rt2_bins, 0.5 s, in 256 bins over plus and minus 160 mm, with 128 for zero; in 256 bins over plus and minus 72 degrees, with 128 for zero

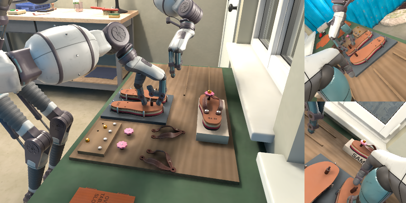R 704 -175 68, 3 -1 -100, 99 12 3, 17, tips 22 30 153, 23 81 155, 9 54 90. L 752 67 101, 1 -1 -100, 13 99 -1, 47, tips 21 -12 154, 21 -104 155, 9 -54 93. Base. Camera 880 -910 464, -21 86 -47, 97 23 0

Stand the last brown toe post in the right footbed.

0 128 128 140 128 128 128 224 127 132 128 128 128 128 128 128 130 128 128 128 128 128 128 153 128 128 128 128 128 128 128 128 128 128 128 128
